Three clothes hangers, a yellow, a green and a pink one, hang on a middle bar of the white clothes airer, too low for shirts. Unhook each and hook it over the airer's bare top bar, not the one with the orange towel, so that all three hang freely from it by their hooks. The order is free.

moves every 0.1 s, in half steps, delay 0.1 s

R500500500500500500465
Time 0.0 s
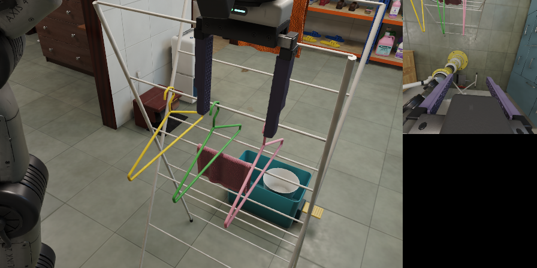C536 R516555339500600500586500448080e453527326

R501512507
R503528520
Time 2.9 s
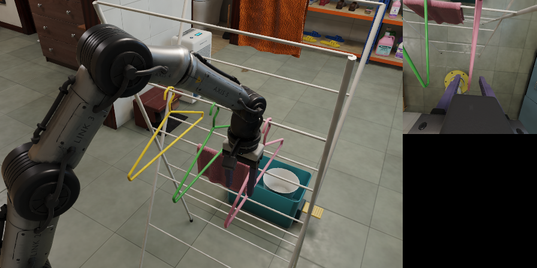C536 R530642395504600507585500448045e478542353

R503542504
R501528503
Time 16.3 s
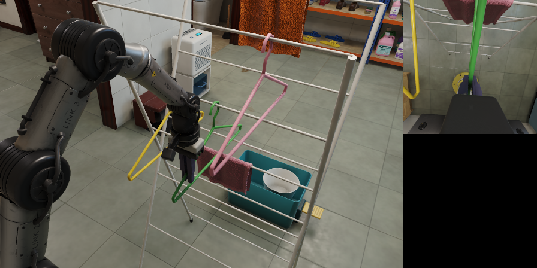C536 R499653415504600507585500448007e466543365

R502490501
R501482503503500499500
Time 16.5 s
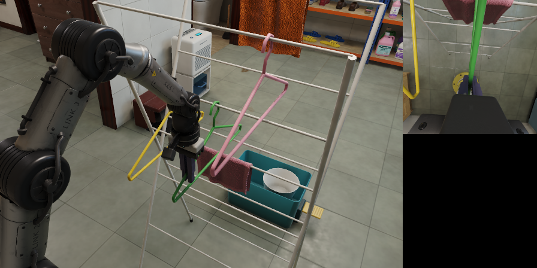C536 R499653415504600507585500448007e466543365

R505476512506500496500
R514472521507500495500
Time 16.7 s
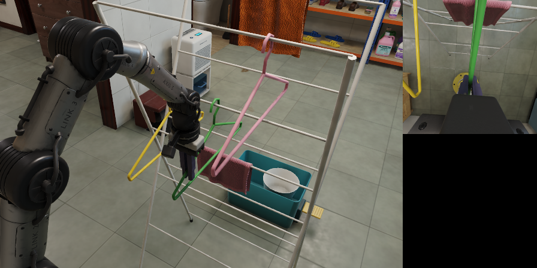C536 R499651415505600508585500448007e465542364

R518470527507500495500
R518474531506500496500
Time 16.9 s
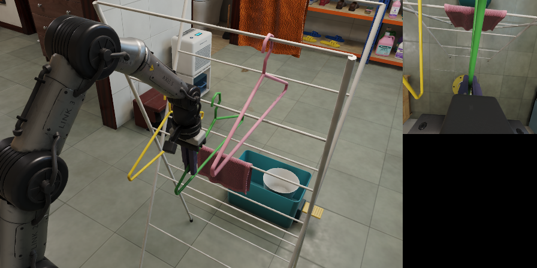C536 R501647418507599511585500448007e464541363

R521488538
R524502541503500499500
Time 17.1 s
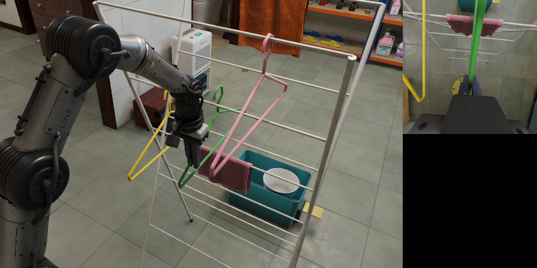C536 R503645421508599513585500448007e465541363

R522528536
R519550530504500497500
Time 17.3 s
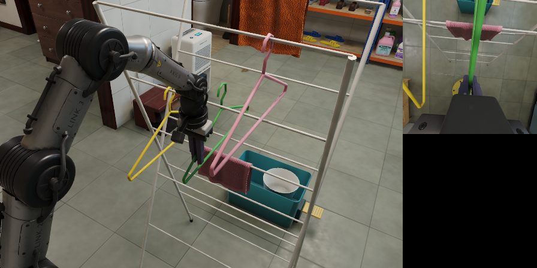C536 R506646426508599514585500448007e466543366

R512564517510500494500
R504568506513500491500
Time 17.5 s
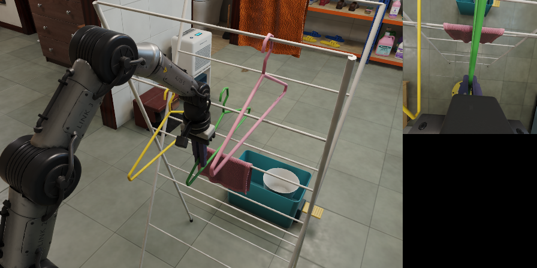C536 R508652429509598515585500448007e469547370

R497560496516500490500e507508508
R494550490519500489500e505502503
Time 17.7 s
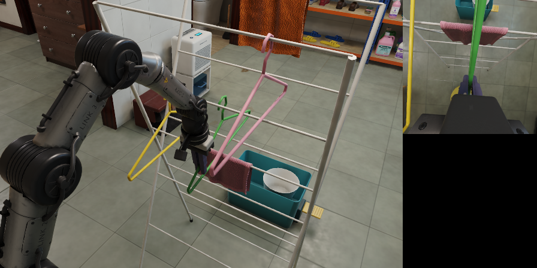C536 R508658429512597519585500448007e470549372

R492538485519500489500
R488526483516500490500
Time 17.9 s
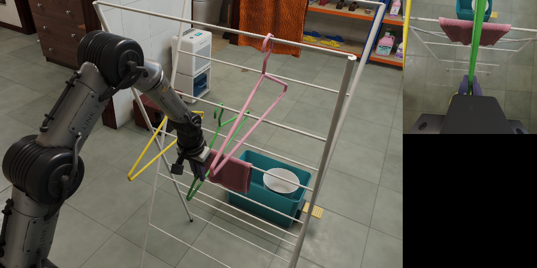C536 R507665428516595527585500448007e471549372

R482514473513500493500
R474502458507500495500
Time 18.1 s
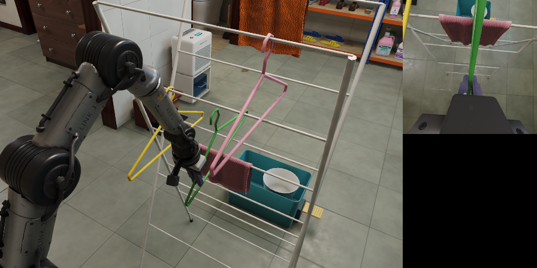C536 R506667426520592533585500448007e470550371

R466482438
R458464425499500502500
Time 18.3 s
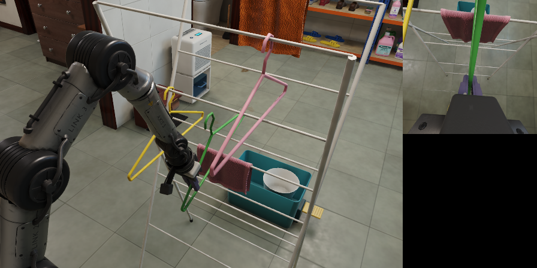C536 R502667420522591534585500448007e468548368

R455450421493500505500e464442439
R452444422489500508500e467432445
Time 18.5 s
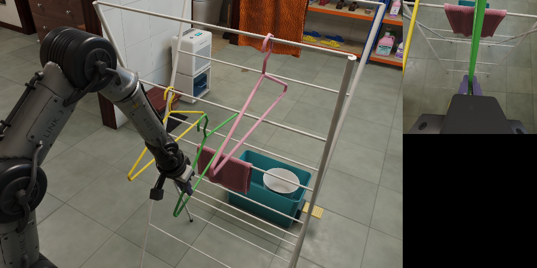C536 R497662412521592534585500448007e463545360

R452440422487500509500
R456434424484500510500
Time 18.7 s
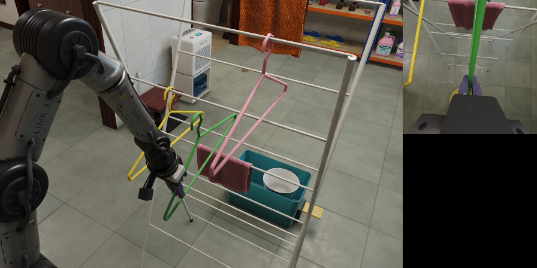C536 R492656403518594530585500448007e460537354

R458432425481500511500
R458430427481500511500
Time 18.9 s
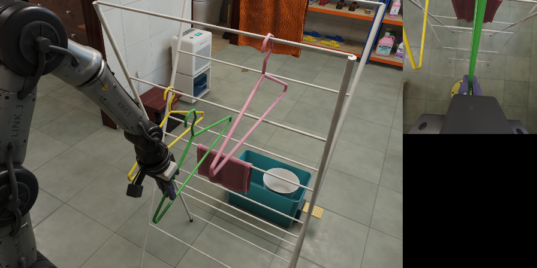C536 R487648395514596525585500448007e454532345

R458426429482500509500
R459422430482500509500
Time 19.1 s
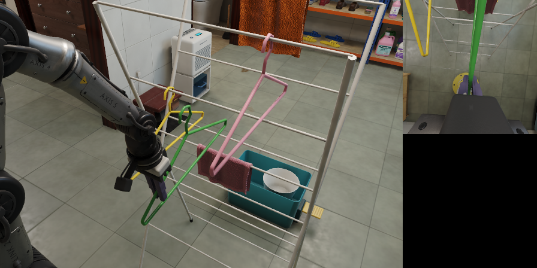C536 R482640387511598518585500448007e447528336

R462420434484500510500
R465418437487500507500
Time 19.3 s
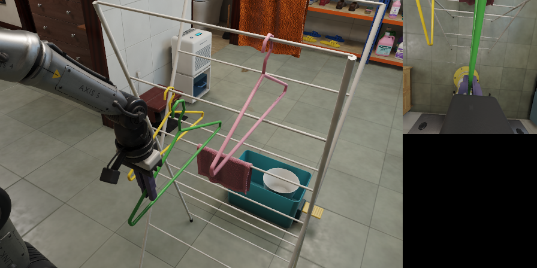C536 R478632380508599512585500448007e441527327

R466414443491500504500
R470412449
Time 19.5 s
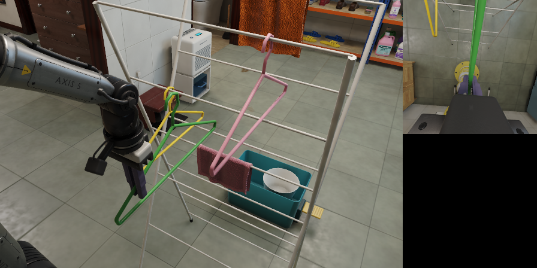C536 R474623373505599509586500448007e434526318

R479418462503500499500
R486430475506500496500
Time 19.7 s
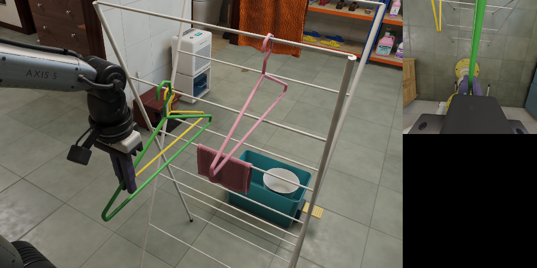C536 R470614368505600508586500448007e428527309

R493458487
R500486496501500498500
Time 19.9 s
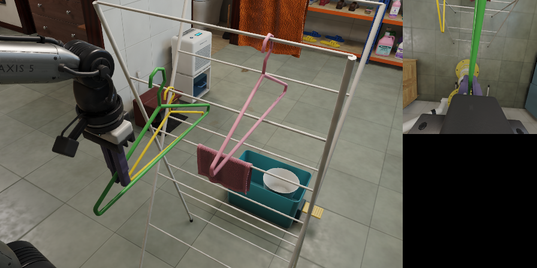C536 R469607366506599511586500448007e423529303

hold
hold
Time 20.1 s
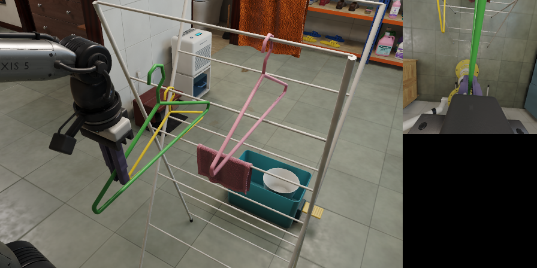C536 R469606366507599511586500448007e422530302

R514492525506502496500
R530486551510502494500
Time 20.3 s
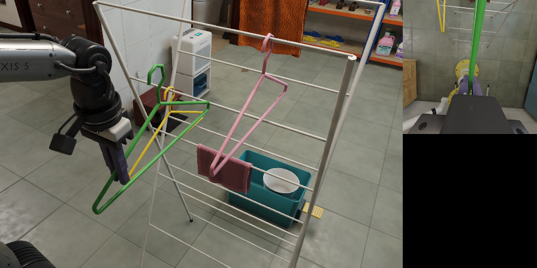C536 R470606366507599512586500448007e422530302

R542492571513500493500
R551500584516498490500
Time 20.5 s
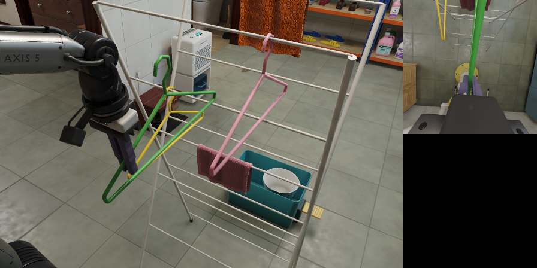C536 R472605371509599514585500448007e424529305

R555508591516500490500
R556514593516500490500
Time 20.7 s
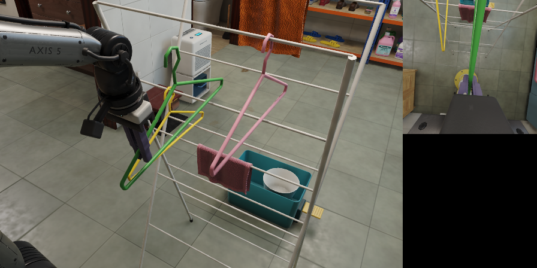C536 R478605380512597520586500448007e429527310

R553516590513500491500
R550514584510500494500
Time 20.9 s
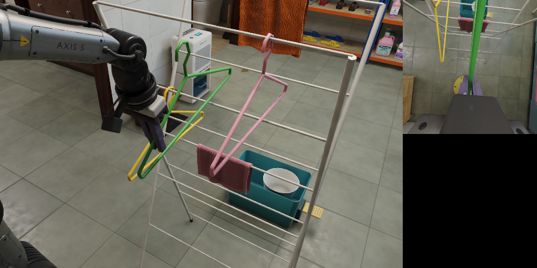C536 R486607393516595526586500448007e434526318

R542508568
R530500551499500502500
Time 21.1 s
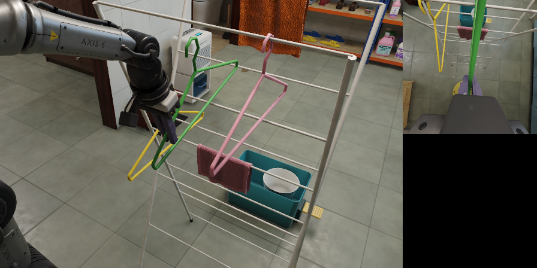C536 R491608401518594529585500448007e439526325

R520488535493500505500
R514474525487500507500
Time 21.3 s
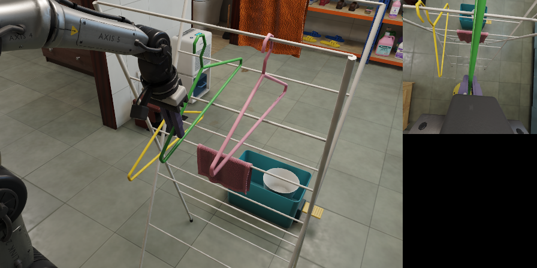C536 R494608406516595527585500448007e443526331

R512460520484500510500
R510448516481500511500
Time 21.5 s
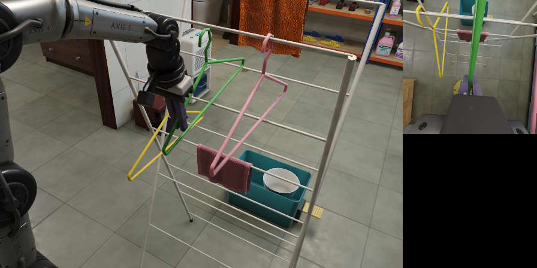C536 R495604409513597522585500448007e446527335

R505434507485500508500
R499428497490500506500
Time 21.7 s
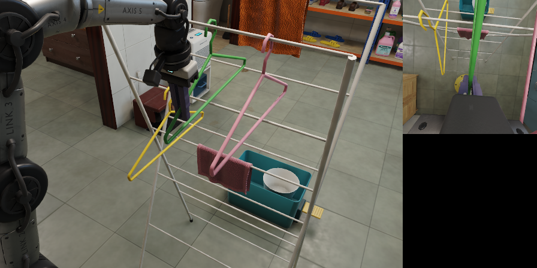C536 R496600410510598516585500448007e449528340

R491436487
R486452475500500500500
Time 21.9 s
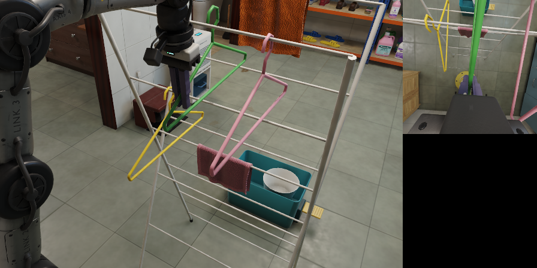C536 R496590410507599512585500448007e451529342

R481478468503500499500
R479502467
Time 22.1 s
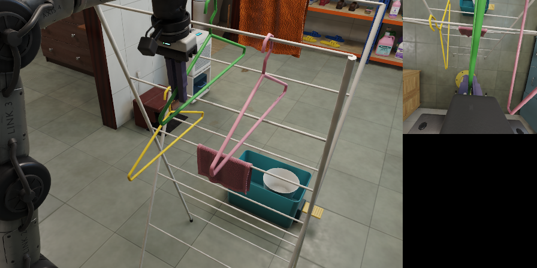C536 R495586407507599512585500448007e449528340

R481516470498500499500
R485522472495500502500
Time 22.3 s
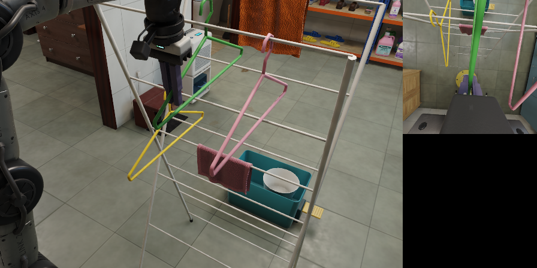C536 R492586404507599513585500448007e446527335

R486526475493500505500
R487526478493500505500
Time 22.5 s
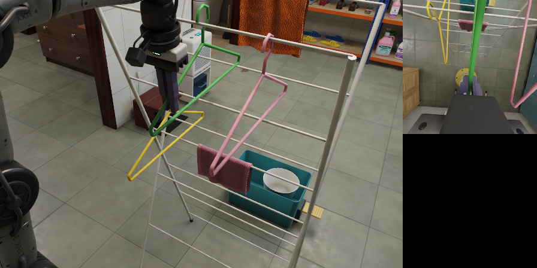C536 R490589401507599511585500448007e445527333

R491524487
R497520496497500501500
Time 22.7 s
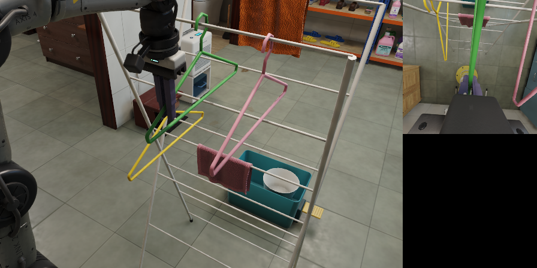C536 R489592398505600508585500448007e445526333

R500512500
hold
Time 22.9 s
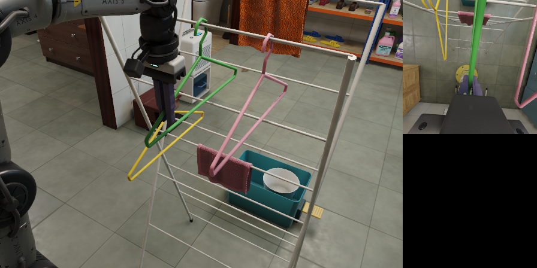C536 R489594398504600507585500448007e445527333

hold
hold
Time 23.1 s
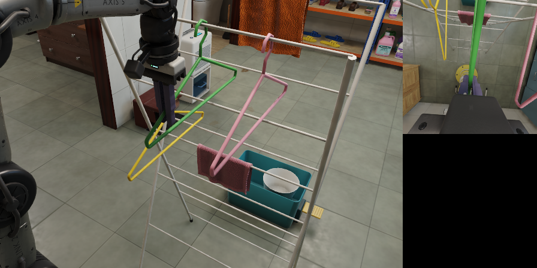C536 R489594398505600507585500448007e445527333

hold
hold
